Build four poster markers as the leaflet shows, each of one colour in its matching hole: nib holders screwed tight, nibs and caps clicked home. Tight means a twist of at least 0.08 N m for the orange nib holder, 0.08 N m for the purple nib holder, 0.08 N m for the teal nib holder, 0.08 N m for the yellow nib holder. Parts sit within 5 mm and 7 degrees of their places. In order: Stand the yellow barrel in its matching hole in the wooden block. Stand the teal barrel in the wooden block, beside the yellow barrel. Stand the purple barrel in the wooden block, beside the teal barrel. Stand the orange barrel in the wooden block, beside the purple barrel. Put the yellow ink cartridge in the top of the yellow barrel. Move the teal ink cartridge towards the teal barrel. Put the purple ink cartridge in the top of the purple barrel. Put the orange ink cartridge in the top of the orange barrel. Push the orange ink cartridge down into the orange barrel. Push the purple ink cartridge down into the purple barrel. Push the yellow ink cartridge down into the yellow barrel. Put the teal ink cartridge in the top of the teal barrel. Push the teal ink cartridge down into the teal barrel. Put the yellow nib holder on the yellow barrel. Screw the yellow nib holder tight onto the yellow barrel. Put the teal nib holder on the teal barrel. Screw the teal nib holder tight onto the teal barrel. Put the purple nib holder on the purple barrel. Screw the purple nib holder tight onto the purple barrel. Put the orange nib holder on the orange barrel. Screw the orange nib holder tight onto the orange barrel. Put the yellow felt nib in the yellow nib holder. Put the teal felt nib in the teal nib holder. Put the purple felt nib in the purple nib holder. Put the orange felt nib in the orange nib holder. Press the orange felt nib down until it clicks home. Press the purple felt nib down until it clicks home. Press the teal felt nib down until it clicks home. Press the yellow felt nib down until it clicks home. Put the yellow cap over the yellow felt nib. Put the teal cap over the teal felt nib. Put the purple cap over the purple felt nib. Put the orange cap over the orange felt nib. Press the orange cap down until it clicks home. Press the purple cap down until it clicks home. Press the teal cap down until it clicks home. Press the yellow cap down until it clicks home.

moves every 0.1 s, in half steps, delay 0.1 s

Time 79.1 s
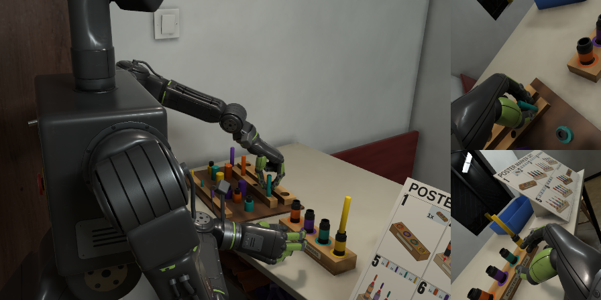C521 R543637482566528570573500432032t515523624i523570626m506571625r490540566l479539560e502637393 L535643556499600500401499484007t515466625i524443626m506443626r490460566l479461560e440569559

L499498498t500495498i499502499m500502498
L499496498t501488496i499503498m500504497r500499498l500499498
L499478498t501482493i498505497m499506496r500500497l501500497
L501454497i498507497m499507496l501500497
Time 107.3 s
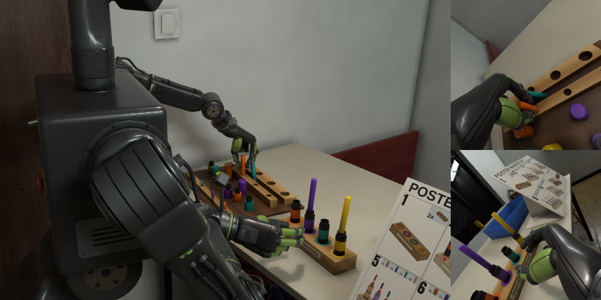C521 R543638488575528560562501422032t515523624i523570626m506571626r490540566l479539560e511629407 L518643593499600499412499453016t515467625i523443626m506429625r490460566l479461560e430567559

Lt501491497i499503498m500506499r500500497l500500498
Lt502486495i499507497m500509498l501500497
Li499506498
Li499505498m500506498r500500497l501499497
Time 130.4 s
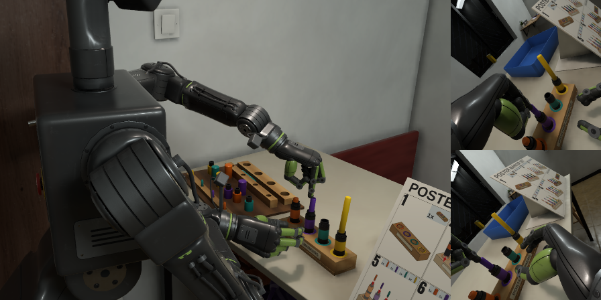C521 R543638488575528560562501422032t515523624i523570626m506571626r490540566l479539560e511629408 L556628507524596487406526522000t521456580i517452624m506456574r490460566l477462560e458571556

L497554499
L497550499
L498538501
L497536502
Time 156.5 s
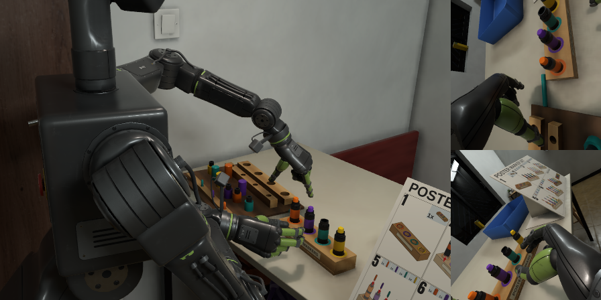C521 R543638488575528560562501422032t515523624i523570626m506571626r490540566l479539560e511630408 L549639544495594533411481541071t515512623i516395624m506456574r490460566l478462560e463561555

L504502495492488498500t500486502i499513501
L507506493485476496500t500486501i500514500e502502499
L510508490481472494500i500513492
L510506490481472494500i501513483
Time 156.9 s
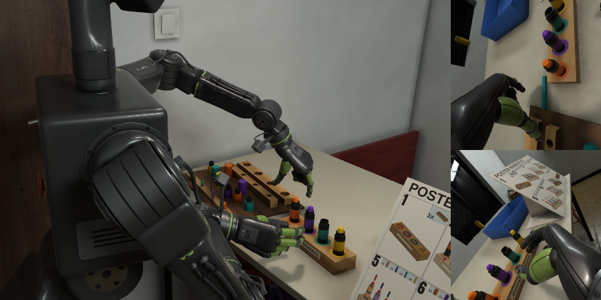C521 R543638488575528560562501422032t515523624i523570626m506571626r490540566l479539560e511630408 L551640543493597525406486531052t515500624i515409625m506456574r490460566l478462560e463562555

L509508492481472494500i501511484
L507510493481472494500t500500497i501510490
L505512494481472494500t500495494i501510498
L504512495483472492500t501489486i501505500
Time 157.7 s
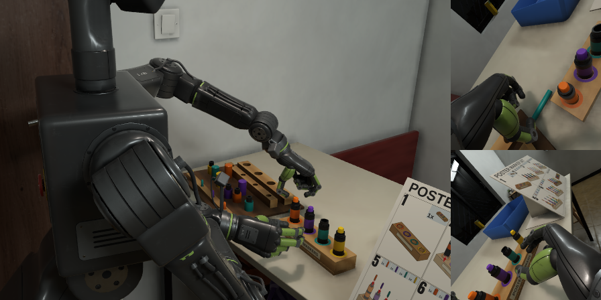C521 R543638488575528560562501422032t515523624i523570626m506571626r490540566l479539560e511630408 L554646540499600495400499492024t516483608i517432608m506456574r490460566l478462560e461568556

L502514496481472494500t501496499
L501516497481472494500e497516499
L499516498481472494500t500498500e493514500
L499514498481472494500t500501500i500501499l501499500
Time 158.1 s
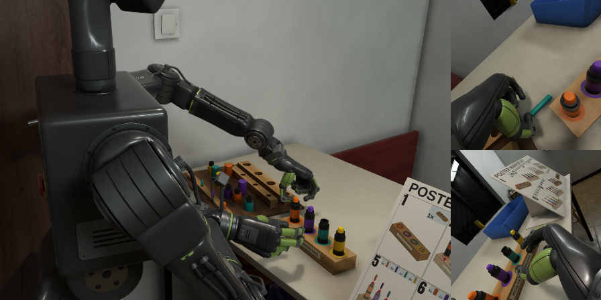C521 R543638488575528560562501422032t515523624i523570626m506571626r490540566l479539560e511630408 L555650539506598481404501472017t517477606i517433608m506456574r490460566l478462560e460572556

L499516498481472494500t500498499i501504498m500500499r500499499l501499499
L497518499483474492500t500499500i500501500m500500501l501500500
L497518499487480495500t500496499i500503499m501500500
L496518498491486497500t500499501i499498501m500500501
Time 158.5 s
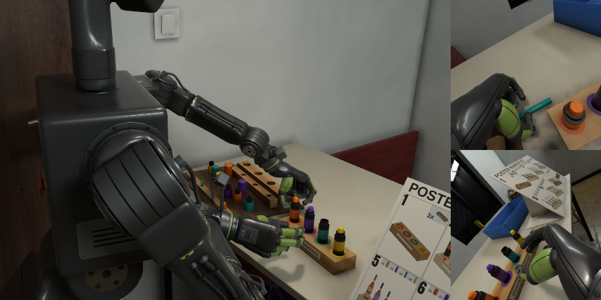C521 R543638488575528560562501422032t515523624i523570626m506571626r490540566l479539560e511630408 L555654539516594470412500453014t517474606i518434607m506456574r490459566l479461559e457577556

L498510497494492499500r500500501
hold
Li500499500
hold
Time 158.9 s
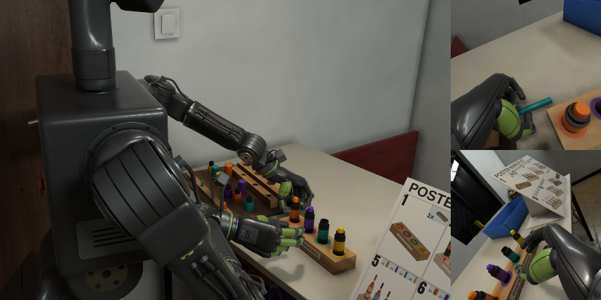C521 R543638488575528560562501422032t515523624i523570626m506571626r490540566l479539560e511630408 L555656539518593468414499449014t517474607i517433608m506456574r490460566l479461560e457578555

L501500497
L501508497
L501518497
L501520497
L499516498
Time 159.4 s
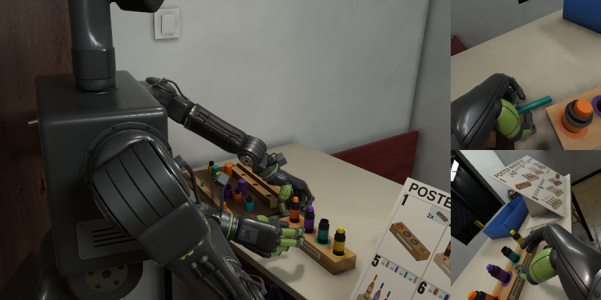C521 R543638488575528560562501422032t515523624i523570626m506571626r490540566l479539560e511630408 L555660539518593467414499449014t517474607i517433608m506456574r490460566l479461560e458580555

L499512498
L499508498
hold
Ll500499500
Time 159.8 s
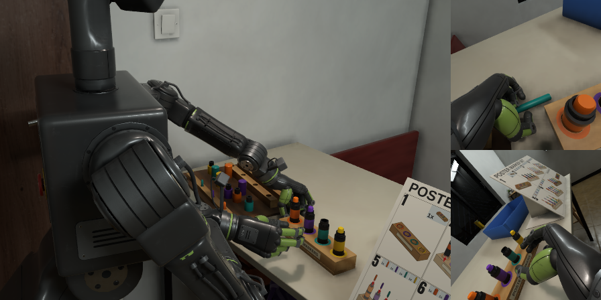C521 R543638488575528560562501422032t515523624i523570626m506571626r490540566l479539560e511630408 L555661538518593468414499449014t517474607i517433608m506456574r490460566l479461560e459582554

L497500499499500498500t501499500i500501500
L497500499t501495500i501505500
hold
Li500505500
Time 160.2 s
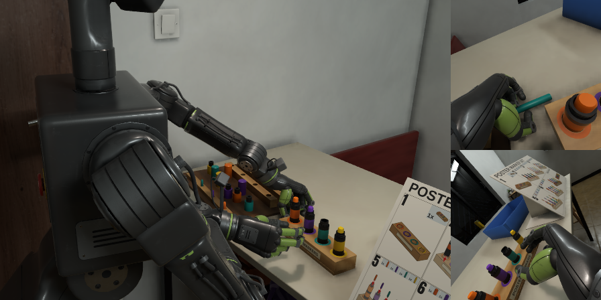C521 R543638488575528560562501422032t515523624i523570626m506571626r490540566l479539560e511630408 L555661539518593468414499449009t518470607i518436608m506456574r490460566l479461559e459582554

Li500505500
Lt499498500i500505500
Lt500503500i501505500
Li501505500
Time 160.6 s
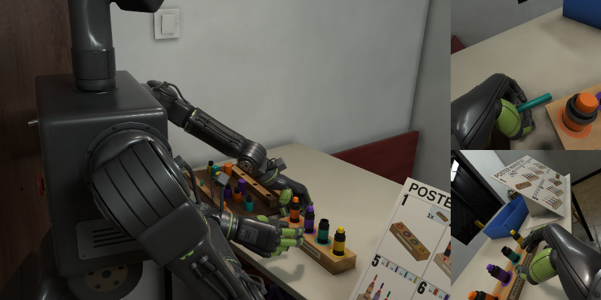C521 R543638488575528560562501422032t515523624i523570626m506571626r490540566l479539560e511630408 L555661539518593468414499449005t518469607i518441608m506456574r490460566l479460559e458582554

Li501505500
Li501506499
Lt500498499i500501499
Lt500495498i500503498m500500499r500500498l500500499
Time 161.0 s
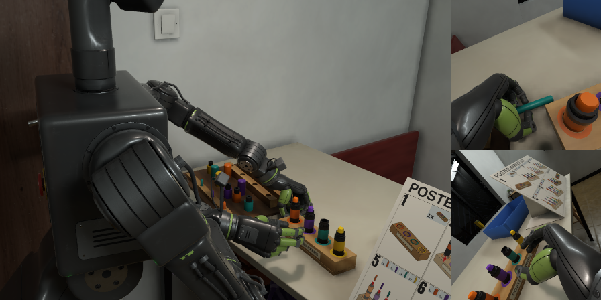C521 R543638488575528560562501422032t515523624i523570626m506571626r490540566l479539560e511630408 L555662539518593468414499449005t518472607i519446608m506456574r490459566l479460559e458582554

Lt500492497i500505497m500500497r500500497l500500497
Lt500492497i501507496
Lt500495498m500500497r500500497l501500497
Lt500495497m500500497r500500497
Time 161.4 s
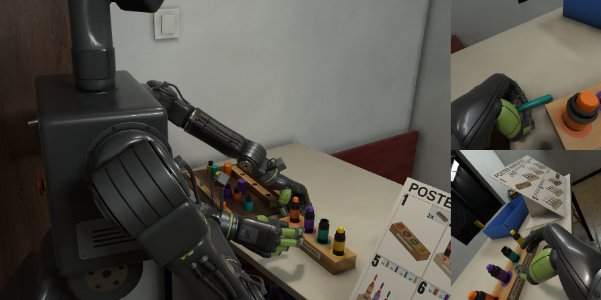C521 R543638488575528560562501422032t515523624i523570626m506571626r490540566l479539560e511630408 L555662539518593468414499449002t518467606i519445608m506456571r490460563l479460557e458582554

Lm500500497l501499498
Lt500496497m500500497r500500497l500500498
Lm500500497l500500498
hold
Lm500500497r500499497l500499498
hold
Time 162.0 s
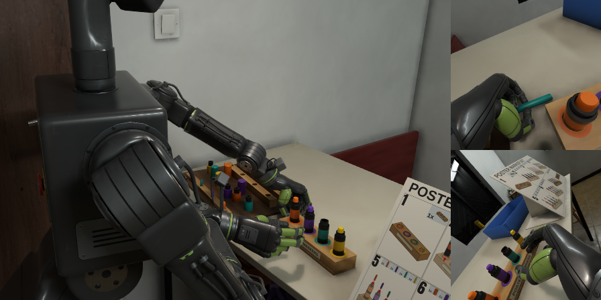C521 R543638488575528560562501422032t515523624i523570626m506571626r490540566l479539560e511630408 L555662539518593467414499449001t518467606i519444608m506456566r490460559l479460553e458582554

L499494498i502508495m500500497l500499498
L499486498
L501480497t499498498i501507496m500499498r500499499l500499499
L499478496t499501499i500505497
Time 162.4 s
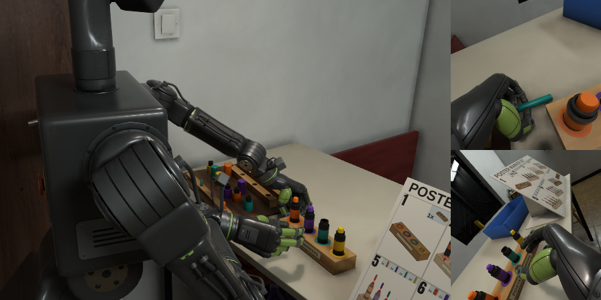C521 R543638488575528560562501422032t515523624i523570626m506571626r490540566l479539560e511630408 L555660539518593468414499449002t518467606i519444608m506456563r490459557l478459551e458581555

L499476496i500504497m500499501r500498500
L499478498i501505497m500500502r500499501l501500501
L499478498i501504498
L499480498
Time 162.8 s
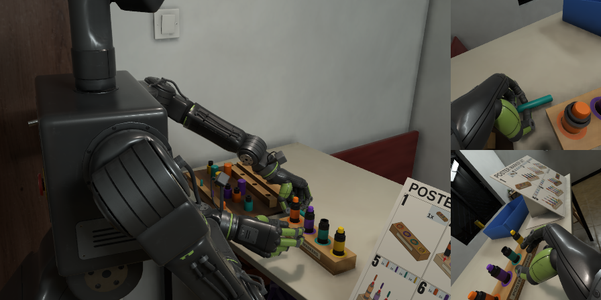C521 R543638488575528560562501422032t515523624i523570626m506571626r490540566l479539560e511630408 L555656539518593468414499449004t517469606i519445608m506455564r490457557l478458551e457579555

L501478497e502482503
L499478498e502482503
L499482498e497492502
L498492497
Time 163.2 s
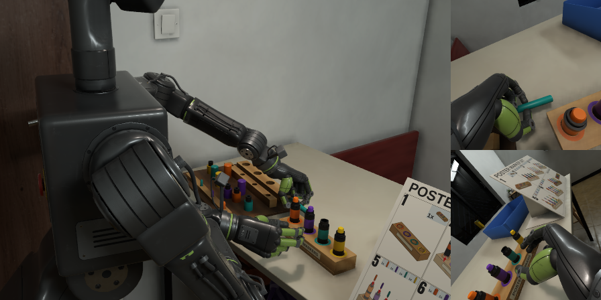C521 R543638488575528560562501422032t515523624i523570626m506571626r490540566l479539560e511630408 L555652539518593468414499449004t517469606i519445608m506455564r490457558l479458552e457576556

hold
hold
L499496498
L499482498503504498500
L499468496508510494500
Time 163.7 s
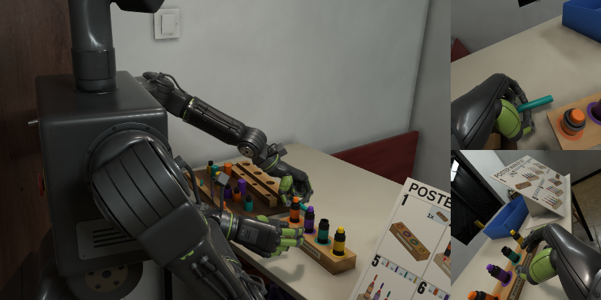C521 R543638488575528560562501422032t515523624i523570626m506571626r490540566l479539560e511630408 L555651539518593468414499449004t517469606i519445608m506455564r490457558l479458552e456576556

L498462494514518488500
L499462491518524483500
L499464491518526480500
L498464489518526480500
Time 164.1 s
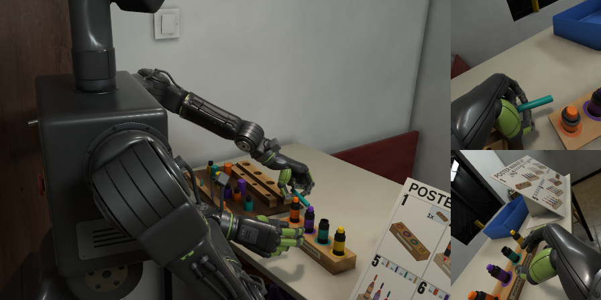C521 R543638488575528560562501422032t515523624i523570626m506571626r490540566l479539560e511630408 L555644538523594475408513463004t517469606i519445608m506455564r490457558l479458552e452574557

L498466487521526481500
L500466486521526481500
L500468483519526482500
L500468483519526482500
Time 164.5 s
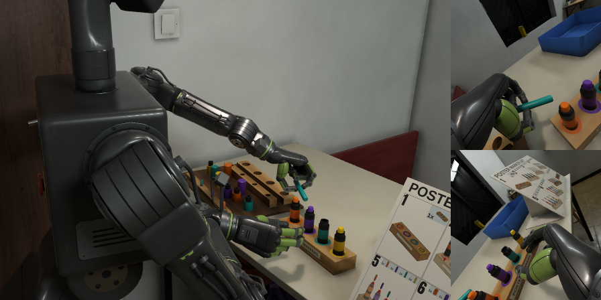C521 R543638488575528560562501422032t515523624i523570626m506571626r490540566l479539560e511630408 L555637536532593483406530484004t517469606i519445608m506455564r490457558l479458552e448573558

L501468480518526480500
L501468480518526480500
L501472477519526482500
L502472474519526482500
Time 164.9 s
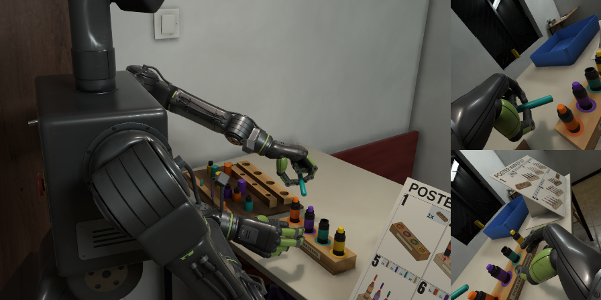C521 R543638488575528560562501422032t515523624i523570626m506571626r490540566l479539560e511630408 L556631533542590489410543508004t517469606i519445608m506455564r490457558l479458552e446572558

L502474474519526482500
L502476474519526482500
L502476474518526480500
L504476473518526480500
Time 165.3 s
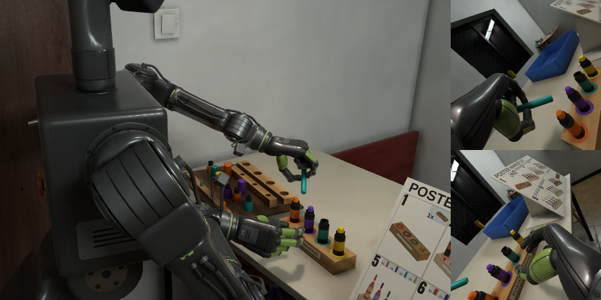C521 R543638488575528560562501422032t515523624i523570626m506571626r490540566l479539560e511630408 L557625528553585492421552532004t517469606i519445608m506455564r490457558l479458552e445571559

L502478472519526482500
L504480471521528481500
L504482471521528481500
L504482471519526482500
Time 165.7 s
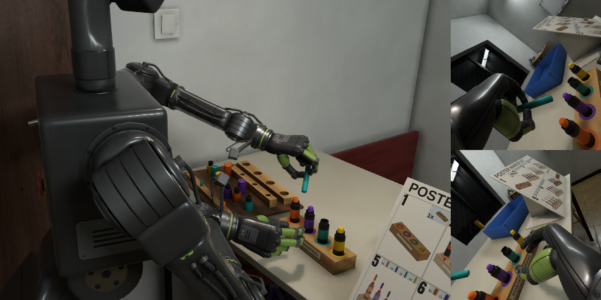C521 R543638488575528560562501422032t515523624i523570626m506571626r490540566l479539560e511630408 L559621522563577492438556554004t517469606i519445608m506455564r490457558l479458552e447570558

L504484471519526482500
L503484469518526480500
L505486468518526480500
L505488468519526482500
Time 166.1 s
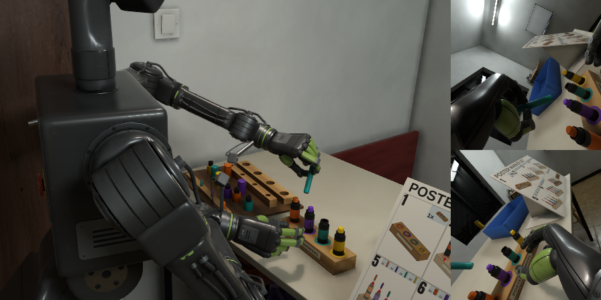C521 R543638488575528560562501422032t515523624i523570626m506571626r490540566l479539560e511630408 L560618516571569489458555572004t517469606i519445608m506455564r490457558l479458552e450571558

L505488468519526482500
L506488467519526482500
L506490467519526482500
L506494467519526482500
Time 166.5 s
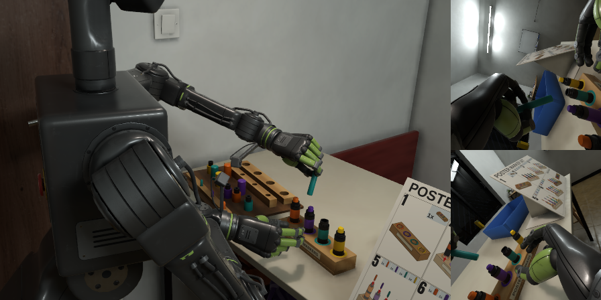C521 R543638488575528560562501422032t515523624i523570626m506571626r490540566l479539560e511630408 L562615509578561484481547586004t517469606i519445608m506455564r490457558l479458552e455570557

L505496468519526482500
L506498467521526481500
L506500467521526481500
L506502467519526482500
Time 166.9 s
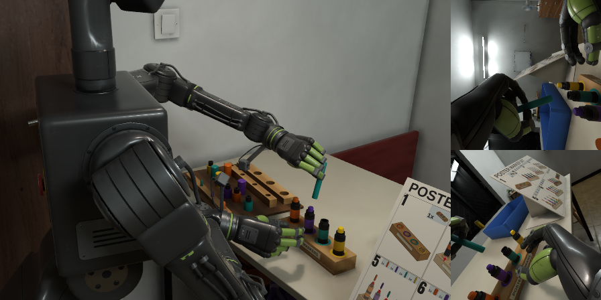C521 R543638488575528560562501422032t515523624i523570626m506571626r490540566l479539560e511630408 L564615502582552477504535594004t517469606i519445608m506455564r490457558l479458552e461571556

L506506469519526482500
L506512469519526482500
L505518475519526482500
L504524481519526482500
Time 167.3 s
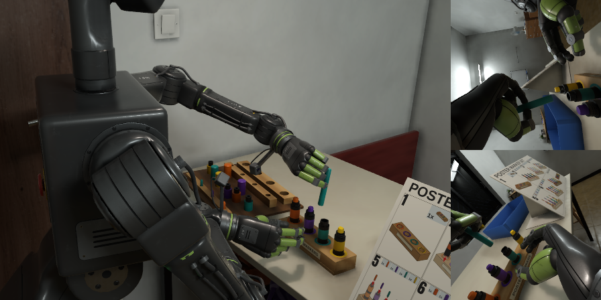C521 R543638488575528560562501422032t515523624i523570626m506571626r490540566l479539560e511630408 L565617496583545467527519594004t517469606i519445608m506455564r490457558l479458552e467572553

L502528489514520485500
L500528493510514490500
L498516497
L498504497
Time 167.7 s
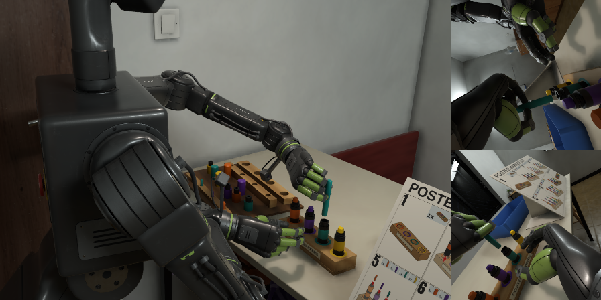C521 R543638488575528560562501422032t515523624i523570626m506571626r490540566l479539560e511630408 L565623494582540460541507591004t517469606i519445608m506455564r490457558l479458552e471575551

L499498498
hold
hold
L501498497498500497500
L499500496497500492500
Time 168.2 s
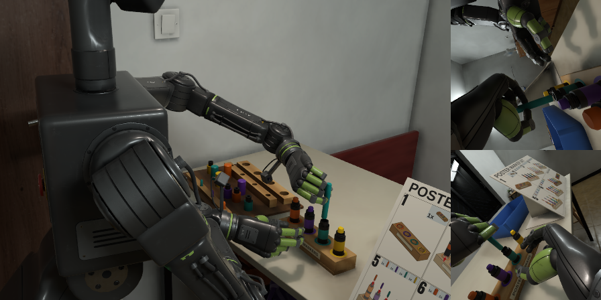C521 R543638488575528560562501422032t515523624i523570626m506571626r490540566l479539560e511630408 L566623494583540460541507591004t517469606i519445608m506455564r490457558l479458552e471575551

L498504497
L498504497499500498500
L499504498
L498506497
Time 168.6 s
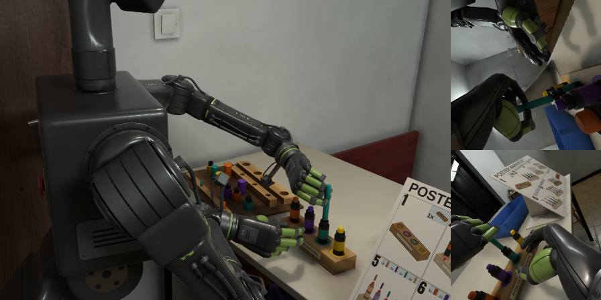C521 R543638488575528560562501422032t515523624i523570626m506571626r490540566l479539560e511630408 L565624494583537459541507591004t517469606i519445608m506455564r490457558l479458552e470577551

L498506497
L501506497
L499504498
L499502498
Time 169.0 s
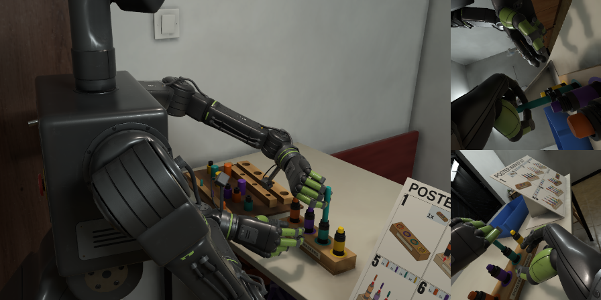C521 R543638488575528560562501422032t515523624i523570626m506571626r490540566l479539560e511630408 L565626493583537459541507591004t517469606i519445608m506455564r490457558l479458552e471578551

Lt501498499
Lt502497499i501505498r499500499
Lt501498499i500504498m500500499r500500499
Lt500500499i500502499m500500499
Lt499502500i500499500m500500501r501500500
Lt499504501i500497500m500500501
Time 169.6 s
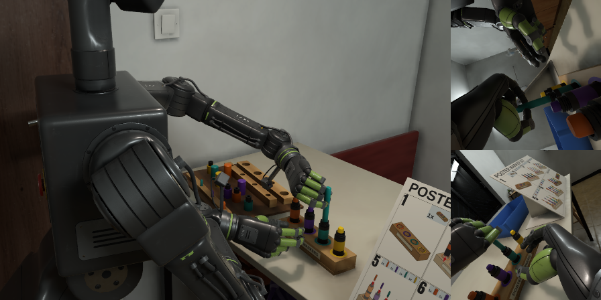C521 R543638488575528560562501422032t515523624i523570626m506571626r490540566l479539560e511630408 L566626493583537459541507591004t517469606i519444608m506455564r490457557l479458552e471578551

Lt500506501i500495499
Lt500508500i499489499m500501504r499501502l500500502
Lt501503500i499491500m500500506r500503504l500502505
Lt501499499m500500506r499502506l500501504
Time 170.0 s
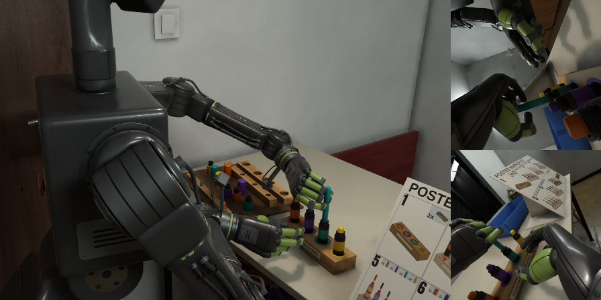C521 R543638488575528560562501422032t515523624i523570626m506571626r490540566l479539560e511630408 L566626493583537459541507591016t517476607i518434607m506456568r490459559l479459554e471578551

Lm500500505
Lt500498500m500501504r500500504l500501503
L497498499r500500502
L488494503r500500502l500501503
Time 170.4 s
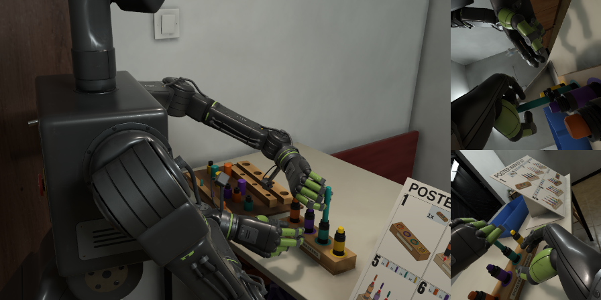C521 R543638488575528560562501422032t515523624i523570626m506571626r490540566l479539560e511630408 L565626494583537459541507591014t517473606i518433608m506457574r490460565l478461558e470578551

L477490506
L474480508r500500501
L477472509
L485464506
